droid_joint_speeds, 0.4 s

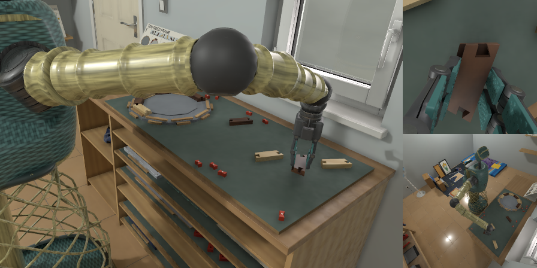R joints 124 60 38 91 -74 -69 -18, 753 -541 79, 1 0 -100, 62 -79 1, 33. Torso joints 613. Base. Camera -25 -1106 625, 50 73 -46, 84 -54 5

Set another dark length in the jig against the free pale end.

[0.14, -0.09, -0.04, 0.45, -0.04, 0.06, 1.03, 1.00, -0.001, 0.000, 0.000, 0.000]
